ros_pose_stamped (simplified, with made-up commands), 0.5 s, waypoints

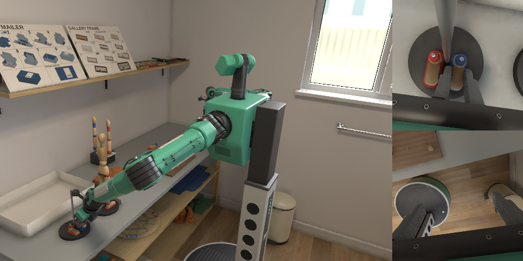R 420 -457 280, 0 0 -100, 0 -100 0, 110. L 513 596 41, 52 1 -85, 2 -100 0, 20. Base. Camera -449 1342 927, 44 -83 -34, -87 -49 6
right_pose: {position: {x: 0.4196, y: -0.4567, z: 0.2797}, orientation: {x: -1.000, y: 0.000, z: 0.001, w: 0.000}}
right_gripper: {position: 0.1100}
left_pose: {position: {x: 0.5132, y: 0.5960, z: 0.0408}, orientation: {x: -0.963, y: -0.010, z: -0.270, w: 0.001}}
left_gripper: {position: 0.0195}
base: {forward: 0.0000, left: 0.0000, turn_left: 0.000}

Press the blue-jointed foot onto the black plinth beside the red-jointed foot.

right_pose: {position: {x: 0.4189, y: -0.4571, z: 0.2799}, orientation: {x: -1.000, y: 0.000, z: 0.001, w: 0.000}}
left_pose: {position: {x: 0.5132, y: 0.5960, z: 0.0308}, orientation: {x: -0.963, y: -0.011, z: -0.268, w: 0.002}}
left_gripper: {position: 0.0001}
